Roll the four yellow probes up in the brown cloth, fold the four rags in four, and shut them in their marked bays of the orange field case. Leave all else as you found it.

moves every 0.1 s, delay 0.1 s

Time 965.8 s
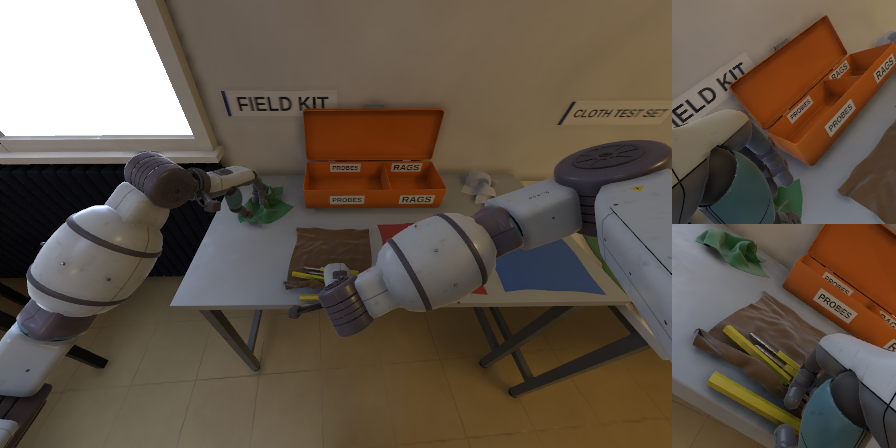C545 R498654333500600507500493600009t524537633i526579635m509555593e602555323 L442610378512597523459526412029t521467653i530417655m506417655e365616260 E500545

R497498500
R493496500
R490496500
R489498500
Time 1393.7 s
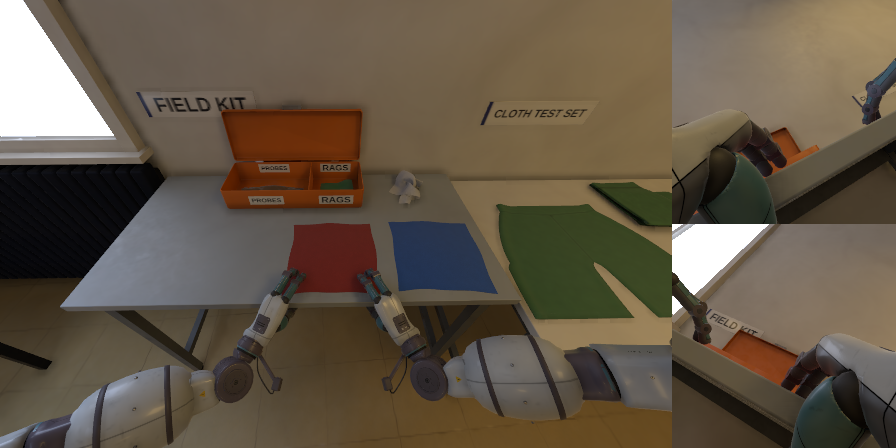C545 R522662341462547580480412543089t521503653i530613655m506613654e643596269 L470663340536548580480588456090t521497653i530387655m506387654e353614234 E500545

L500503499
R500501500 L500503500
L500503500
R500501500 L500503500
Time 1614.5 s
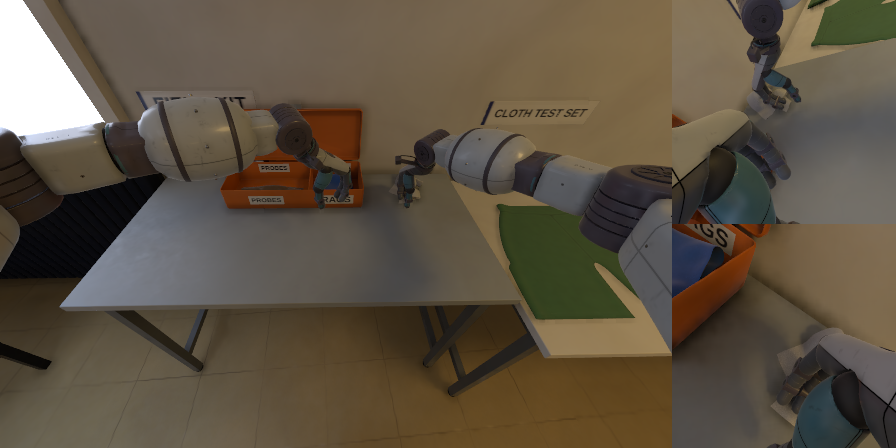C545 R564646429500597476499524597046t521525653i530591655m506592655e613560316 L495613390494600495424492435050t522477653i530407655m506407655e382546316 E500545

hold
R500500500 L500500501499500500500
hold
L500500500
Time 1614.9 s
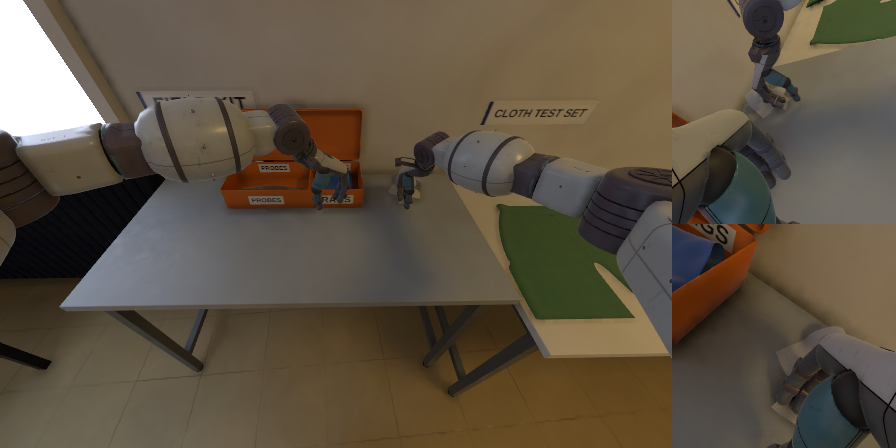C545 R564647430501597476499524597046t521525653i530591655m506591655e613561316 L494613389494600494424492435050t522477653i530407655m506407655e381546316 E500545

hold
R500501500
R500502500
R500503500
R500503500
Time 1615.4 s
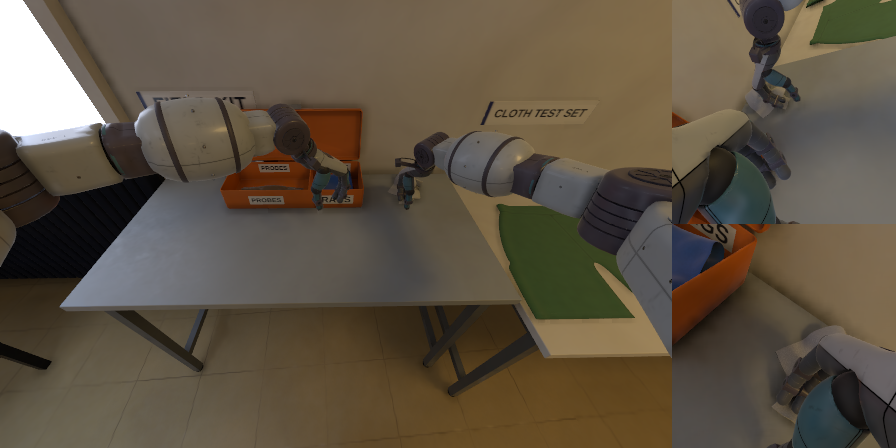C545 R564648430501597476499524597046t521525653i530591655m506591655e613561316 L494613389494600494424491435050t522477653i530407655m506407655e381546316 E500545

R500503500
R500503500m500499500
hold
hold
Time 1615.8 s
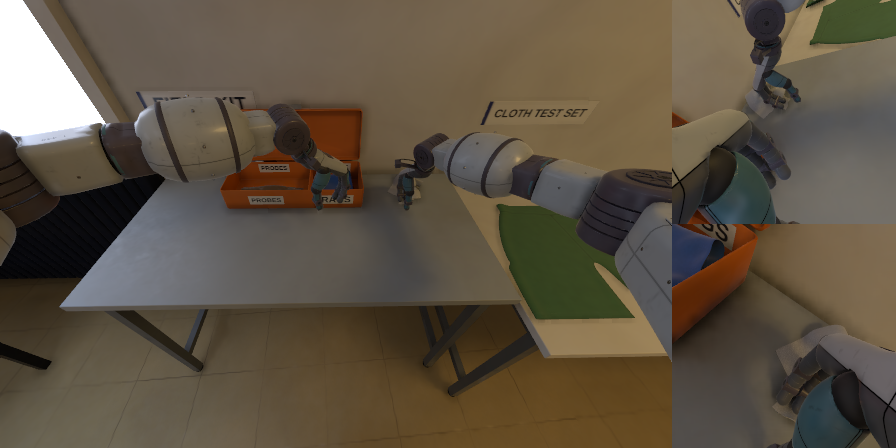C545 R564649430500597476499524597045t521525653i530591655m506591655e613561316 L494613389494600494424491435050t522477653i530407655m506407655e381546316 E500545

R500503500
hold
Rm500501500
hold
Ri500502500
hold
R500502499
R500502497m499502500
R499503495499499500500
R499503492499498500500
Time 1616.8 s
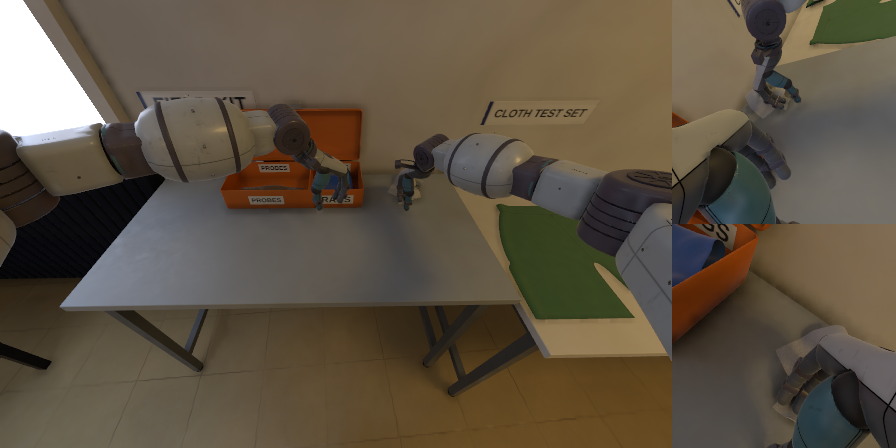C545 R564649429500597477499523597046t521525653i530591654m505591654e613562316 L494613389494600494424491435050t522477653i530407655m506407655e381546316 E500545

R499503488499496500500
R499503485499495500500m501500501
R499503483499494500500
R499503482499494500500
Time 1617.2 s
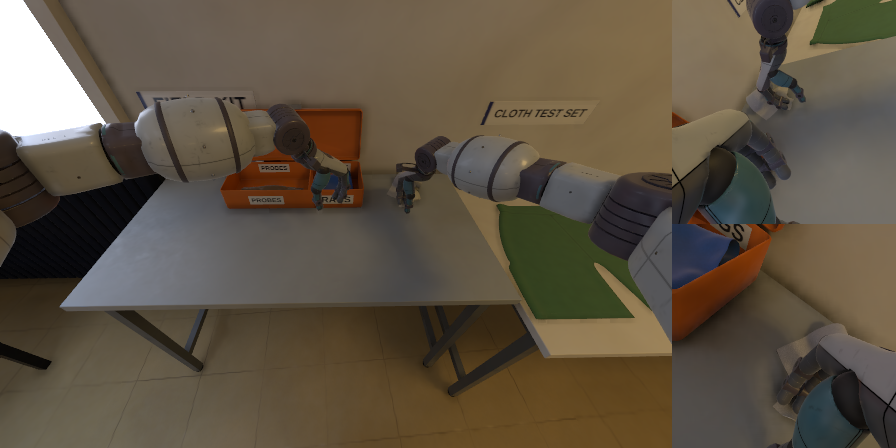C545 R564649425502597477494523597046t521525653i530591654m506592654e617561314 L494613389494600494424491435050t522477653i530407655m506407655e381546316 E500545

R498503482498494500500
R498503482498495500500
R498503481498495500500
R498503481499494501500
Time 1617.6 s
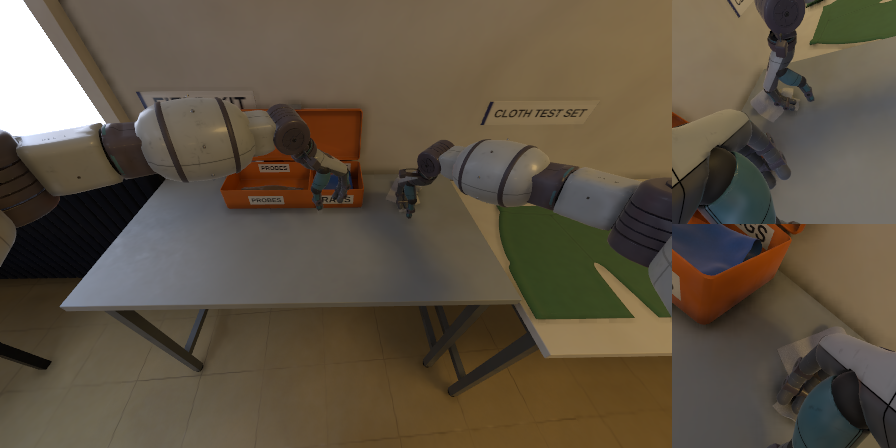C545 R563649418504597477486524596046t521525653i530591654m506591655e622561310 L494613389494600494424491435050t522477653i530407655m506407655e381546316 E500545

R498503481499494501500
R498503482498494500500
R497503482498494500500i500500501
R496503482498494500500
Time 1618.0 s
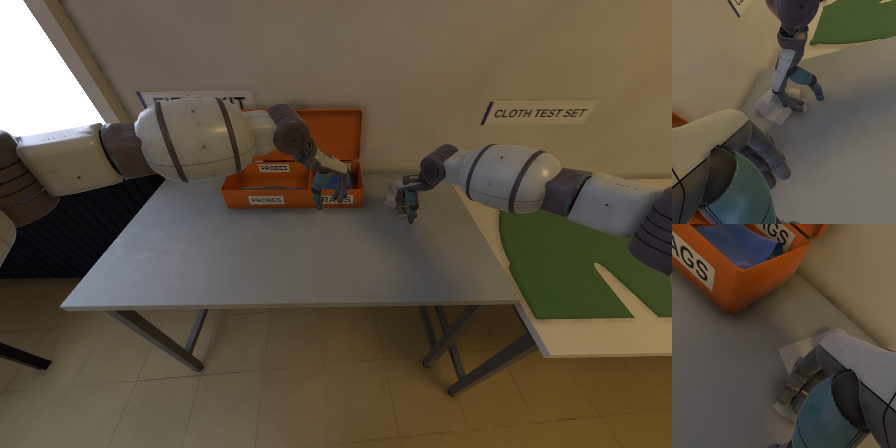C545 R563649411506597477478524595046t521525653i530591654m506591655e627561306 L494613389494600494424491435050t522477653i530407655m506407655e381546316 E500545

R496503482499494500500
R496503482499494500500
R496503482498493500500
R495503482498493500500i500501500
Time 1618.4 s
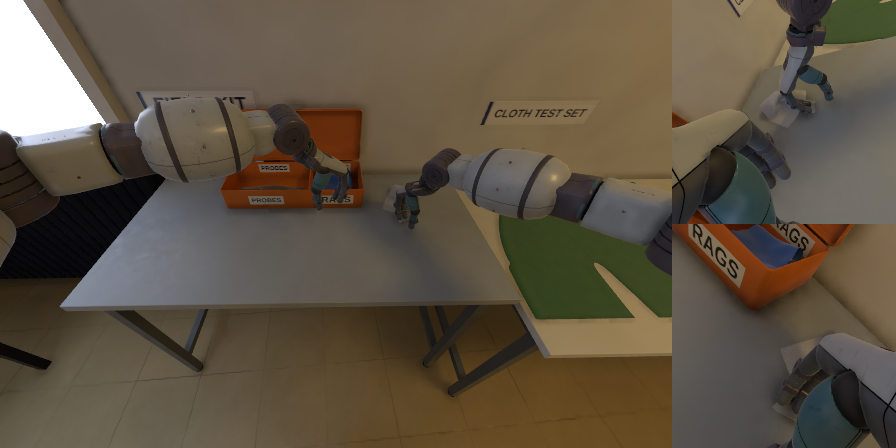C545 R561649404508597478470524593046t521525653i530591655m506591655e631561303 L494613389494600494424491435050t522477653i530407655m506407655e381546316 E500545

R494503482499494500500m500499500
R493503482499494500500
R493503483499493500500
R494503483498493500500i500501500
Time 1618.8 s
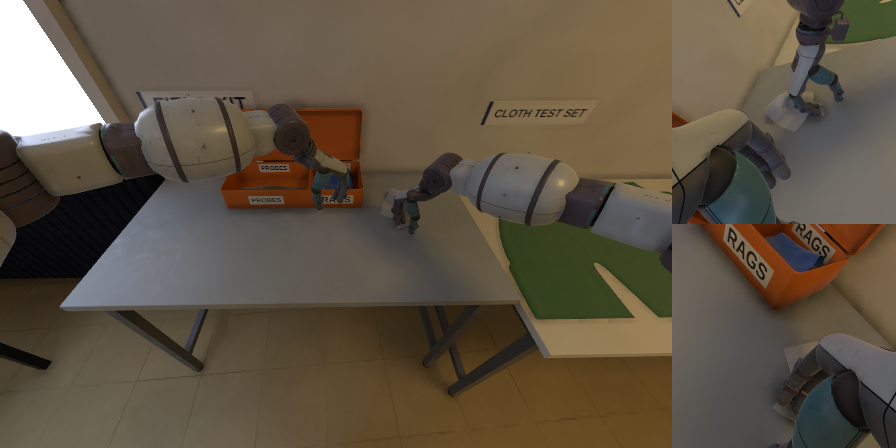C545 R559649397510597478462524589045t521525653i530590655m506590655e634561300 L494613389494600494424491435050t522477653i530407655m506407655e381546316 E500545

R494502483498493500500m499501500
R494502483499494500500
R494502483499494500500i500501500
R495503484499494500500
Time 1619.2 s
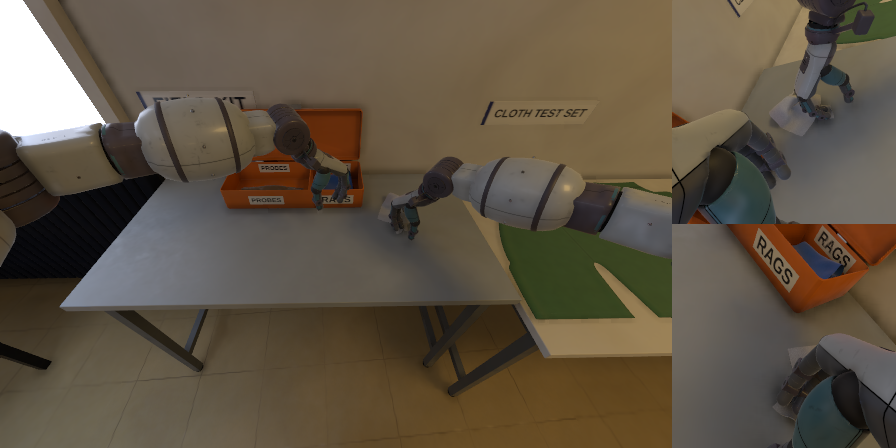C545 R556649391512597479454524586045t521525653i529591655m505591655e637562297 L494613389494600494424491435050t522477653i530407655m506407655e381546316 E500545

R495502487499495501500m501501500
R496502490499496500500i500502500
R497502493
R498502496499499500500i501501500m500501500
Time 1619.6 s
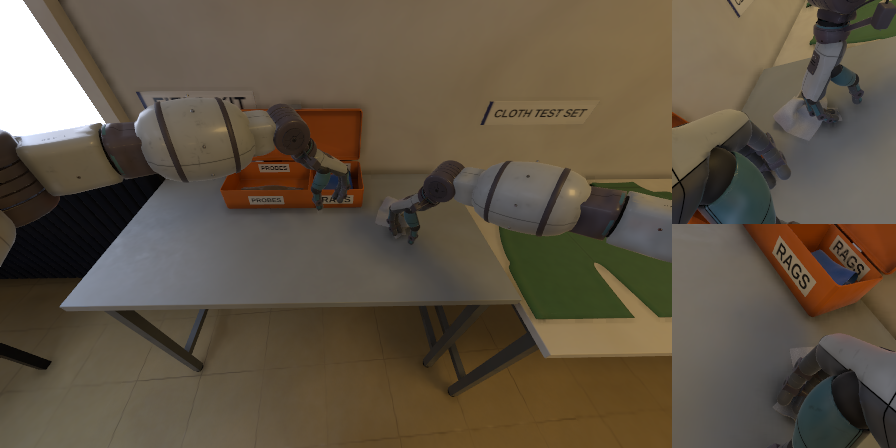C545 R555649386513597479449524582046t521525653i529591655m506591654e638562295 L494613389494600494424491435050t522477653i530407655m506407655e381546316 E500545

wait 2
R500502500
hold
L501501501t500501500i500499500m500499500
Ri500502500 L502502501t499500500i499500500m500500499
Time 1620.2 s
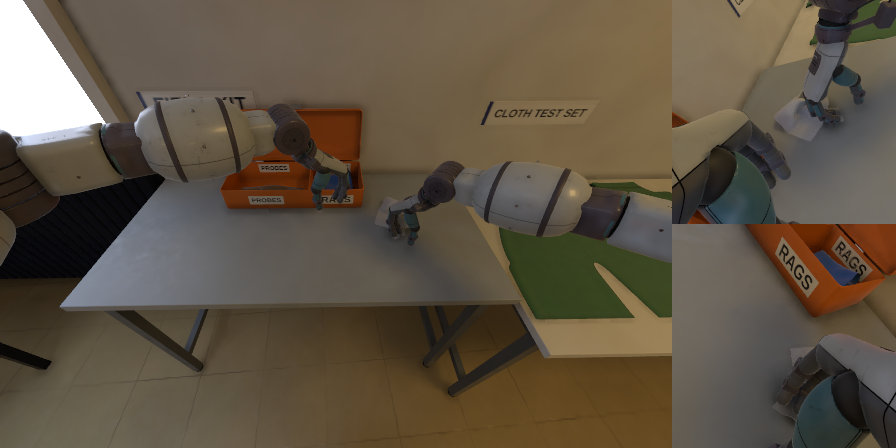C545 R555649385513597479448524582046t521525653i530591654m506591654e639562295 L494613389494600494424491435050t522477653i530407655m506407655e381546316 E500545

L503503502500501500500t500502500i500498500m500498500
R500501499500499500500 L504503503500502501500i500498500
L504503503
Rt500498500i500502500m500503500 L505503503500501500500t500503500i500498500m500498500
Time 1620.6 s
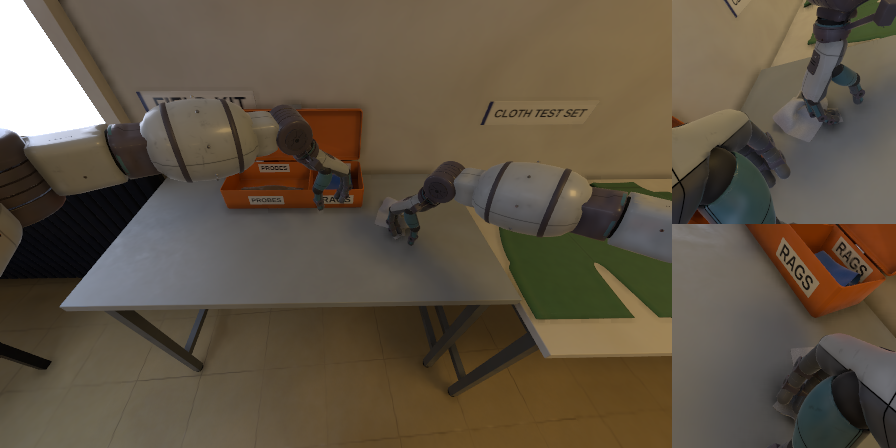C545 R555649385513597479448524582046t521525653i530592654m506591654e639562295 L496614390493600494423491437053t521479653i530405655m506405655e382547316 E500545

R501500500500500500500m500503501 L504504503500501500500i500498500m500497500
L504504503500502500500m500498500
R500500500i499502501 L504504502
R500500499t500499500i500501500m500503500 L505504502500501500500t500501500i500499500
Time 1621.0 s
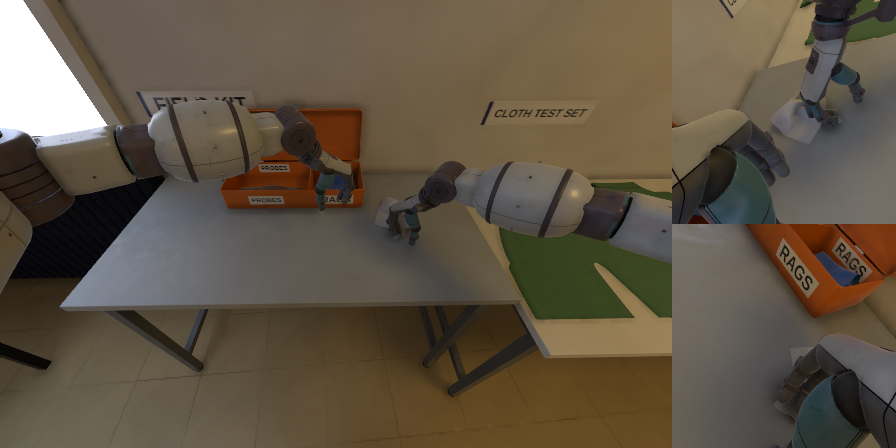C545 R555649385513597480448524582050t521523653i530594655m506593655e639562294 L498616391493600495422491438058t521481653i530403655m506402655e385548318 E500545

Rt500498500i500501500 L505504503500501500500t500503500i500497500m500498500
R501500499501500500500m501503500 L505504503499502500500
Rt500499500 L504504503m500498500
L504504502500501500500
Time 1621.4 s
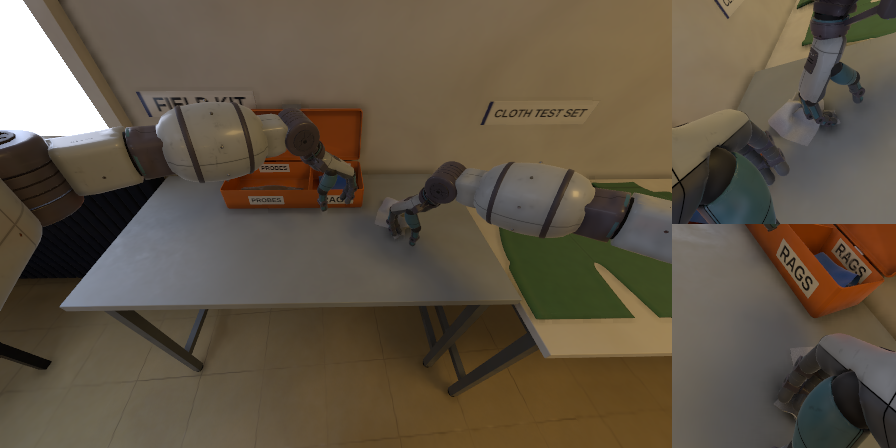C545 R555648385513597481448523582053t521522653i530595654m506596654e639562294 L499617392492600494421490440062t521483653i530400655m506401655e386548319 E500545

R500500499t500498500i500501500m500502500 L504503502500501500500t500502500i500498500m500497500
R501500499 L505503502500502501500
R501500499500500501500i500501500m499502500 L505503503
L505504503500501500500
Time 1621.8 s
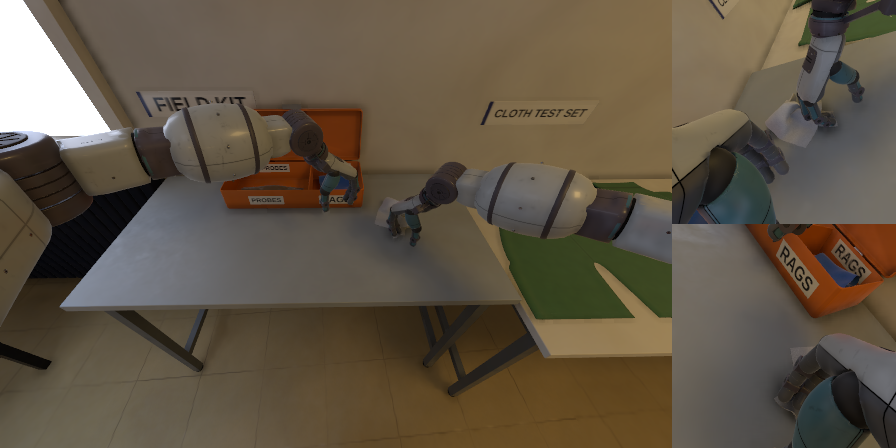C545 R555648384513597481448523582056t521520653i530595654m506598654e640562293 L501618393491599494420490441066t521485653i530399655m506398655e389549320 E500545

R501500499t500499500i500502500 L504504503500501500500t500501500i500499500
Rt500498500 L504504502500502500500t500503500i500497500m500498500
R500500499501500500500 L504503502
R500500499i500501500 L504503503500502500500
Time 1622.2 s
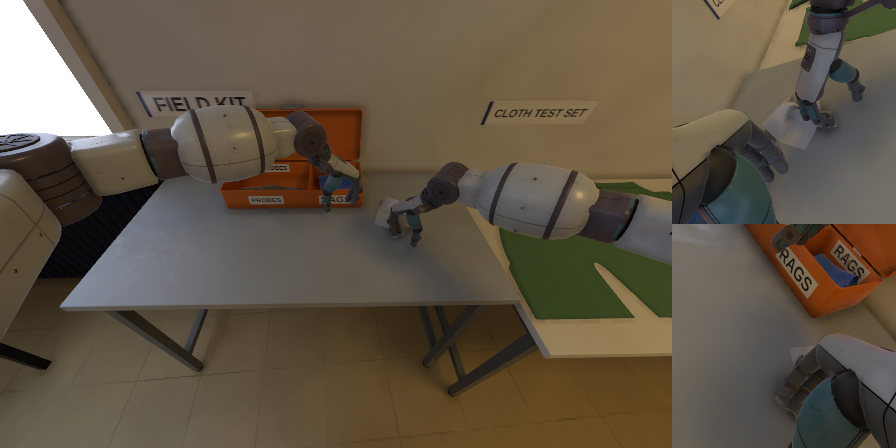C545 R555648384512597481448522582058t521519653i530597654m506598654e640562293 L503620394491599494418489443070t521487653i530397655m506397655e391550321 E500545

R501500499 L505503503
R501500499t501498500i500502500m500502500 L505504502500501500500t501503500i500498500m500497500
Ri500502500 L505504502500501500500
R500500499t500498500m500501500 L504504503500502500500t500502500
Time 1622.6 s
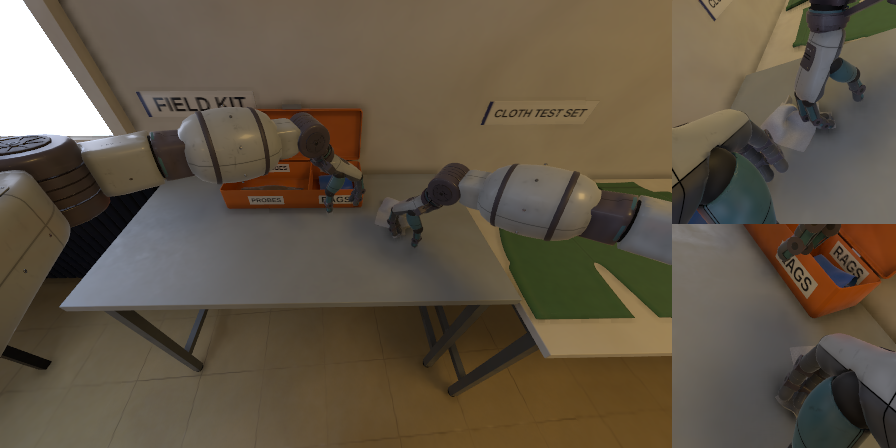C545 R556648384512598482448522582061t521517653i530599654m506599654e641562292 L505621395491599494418489444074t521489653i530395655m506395655e393551322 E500545

R500500499501499501500t500499500 L504503503
R501500499t500499500i500501500m500501500 L504504502500501501500t500501500i500499500m500499500
Rt500498500i500502500m500502500 L504504502500501501500t500502500i500497500m500498500e506498503
R501500499i500502500 L505504503500502500500
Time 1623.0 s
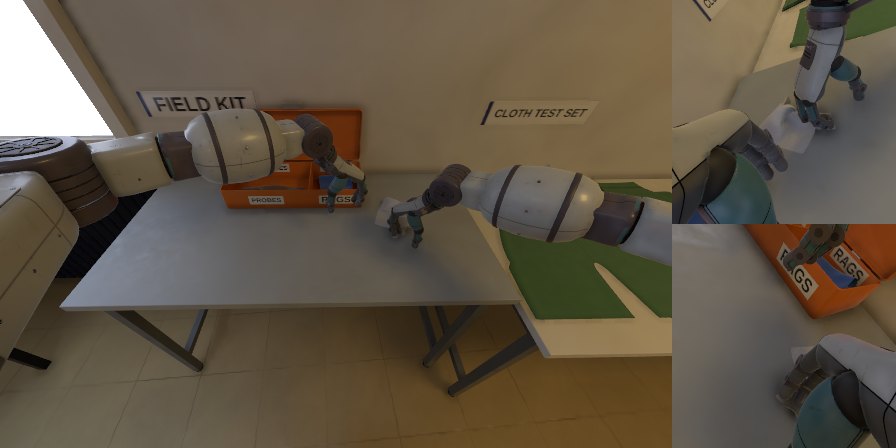C545 R556648383511598483447521582064t521516653i530600654m506601654e642562291 L506623396490599494416488446078t521491653i530393655m506393654e396552323 E500545

L505503503
R501500498 L504504502500502500500
Rt500497500i500503500m500502500 L504503502t500503500i500498500m500497500
R501500499 L504503503500501500500
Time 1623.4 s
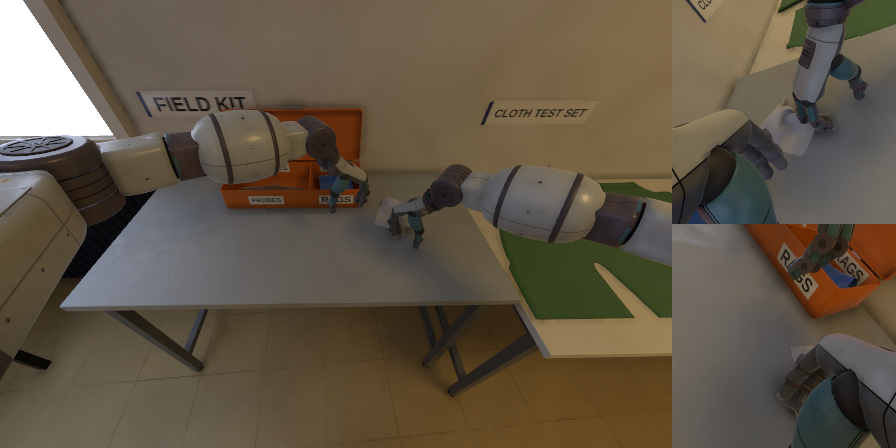C545 R556648383511598483447521582066t521515653i530601654m506602654e642562291 L508624397490599494415489448080t521492653i530391655m505392654e397553324 E500545

R501500499501500500500t500498500i500502500 L505504503500501500500
L504504503
Rt500499500i500501500m500501500 L505503502500502501500t500501500i500498500m500499500
R500500499t500498500i500502500m500502500 L504503502t500502500i500497500m500498500
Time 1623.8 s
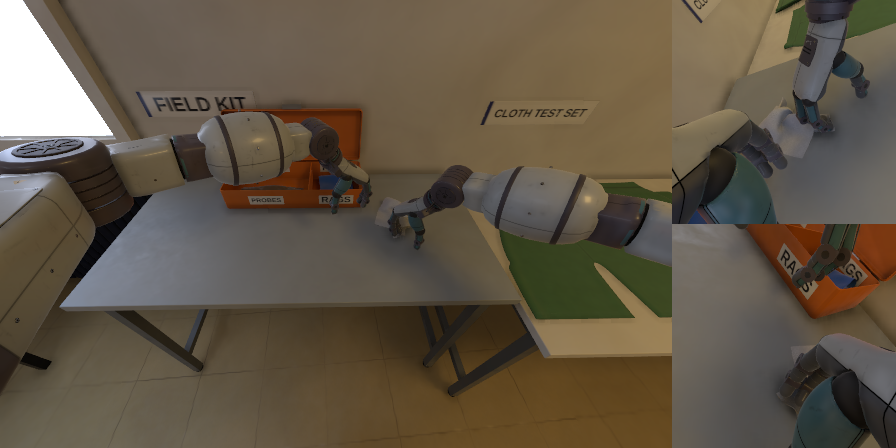C545 R556648383511598484447520582071t521512653i530604654m506603654e643562290 L510626398490599494415488449085t521495653i530390655m505389654e400554325 E500545

R501500499500501501500m500502500 L505504502500502500500t500502500
R501501499 L504504503
R501500499 L504503503500501500500
R500500499501500500500t500498500i500502500m500503500 L504503502500501500500t500503500i499498500m500498500
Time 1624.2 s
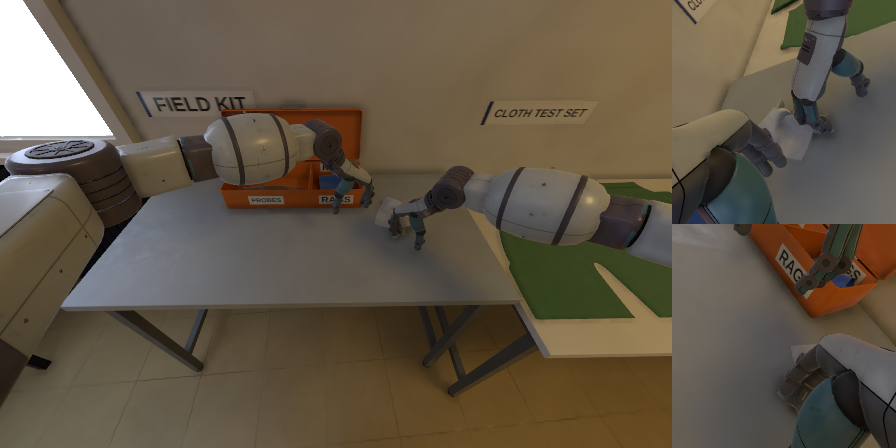C545 R557648382510598483447519583074t521511653i530605654m505605654e643562290 L512627399489599494413488452089t521496653i530387655m505387654e402555326 E500545

R501500499 L504504502
Rt500498500 L505504502500501500500t500502500i500499500
R500500499 L505505501500502500500
R500500499t500499500i500501500 L504505501t500502500i500498500m500498500
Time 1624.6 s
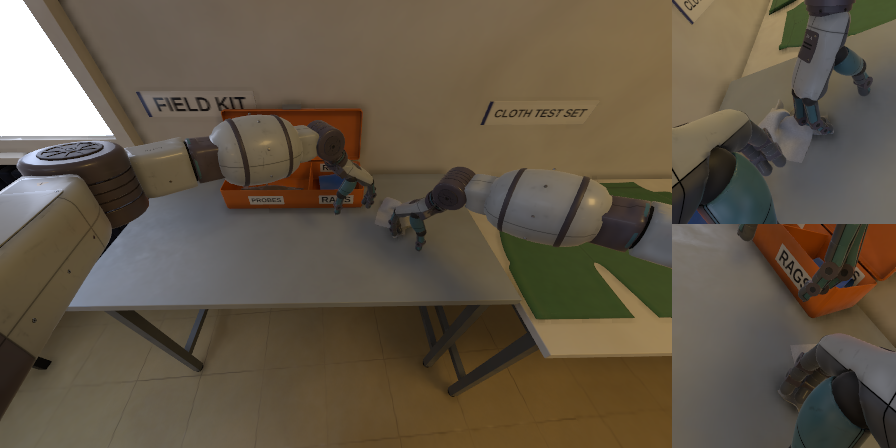C545 R557648382510598484447519583078t521509653i530607654m505608654e644562289 L514629400489599494413488453093t521499653i530386655m505386654e404556327 E500545

Rt500498500i500502500m500502500 L503505502500501500500
R500500499 L503504502500501500500t500501500
R501500498501499501500 L504504501
L505504501500501500500
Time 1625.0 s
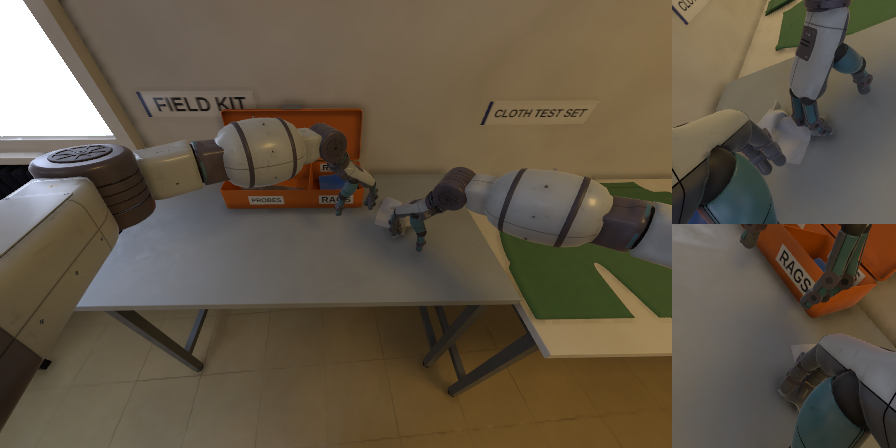C545 R557648382510598484447518583081t521507653i530609654m505609654e644562289 L515631401489599494412488455096t521501653i530384655m505384654e406557327 E500545

Rt500497500i500503500m500502500 L505504501t500501500i500498500m500498500
R501500499 L504505501500501500500
L503505502500501500500t500501500e505499502
L503505502500501500500
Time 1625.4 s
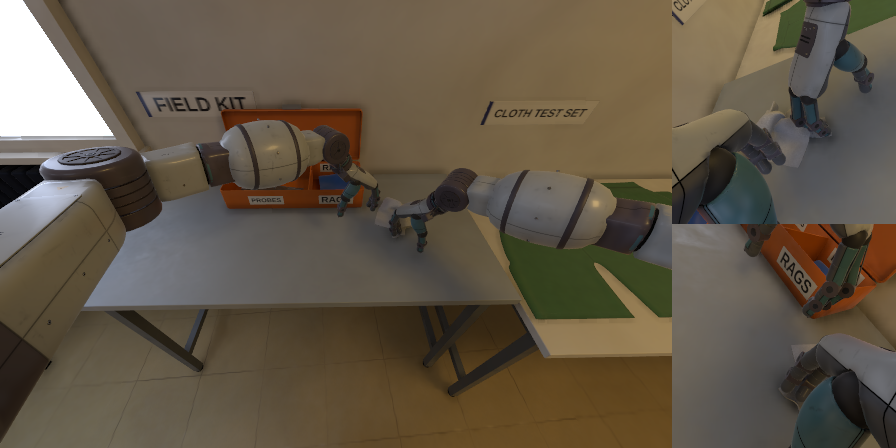C545 R557648381509598485446517583086t521505653i530611654m505611654e644562288 L517632401489599494411488456099t521502653i530382655m505382654e408559327 E500545

R501500499t500499500i500501500m500502500 L504504501500501500500t500502500i500499500m501498500
Rt500498500i500502500m500503500 L505504501500502500500
R501500499501501500500 L505504501i500499500
L504504501
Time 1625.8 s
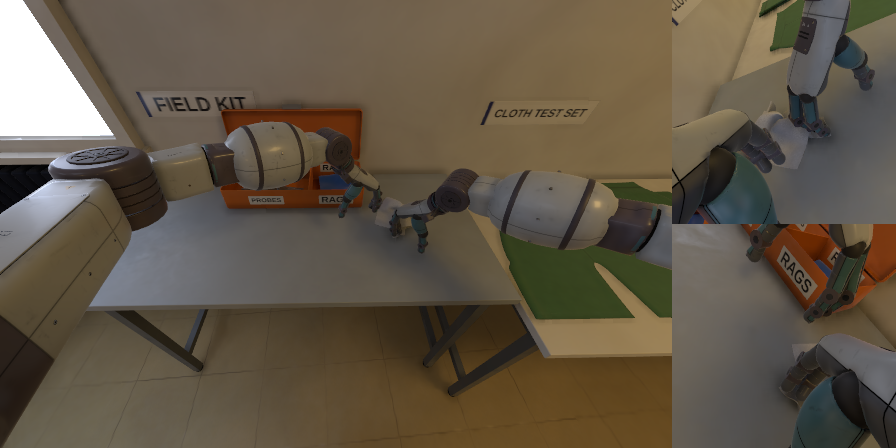C545 R558648381509598485446517583089t521503653i530613655m505613654e645562287 L518634402489599495410488458102t521503653i530381655m506381654e411559328 E500545

R501500499 L503505501500501500500
R500500499500499501500t500497500i499502500m500502500 L504504502t500502500i500498500m500498500
R500500499 L504505502500501500500
R501500499 L504505502500501500500
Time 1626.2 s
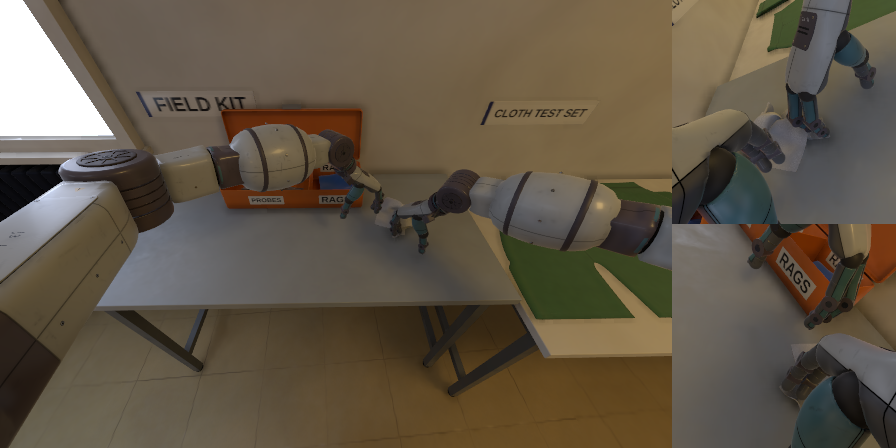C545 R558648380509599486446516583093t521501653i530615655m505615654e645562287 L520636402489599495410487459105t521505653i530379655m506379654e413560329 E500545

R501500499 L504505501
R500500499501500500500t500499500i500502500m500502500 L504504501500501500500t501501500i500499500m500498500
R500500499 L504504501
R501500498 L504504501501501500500
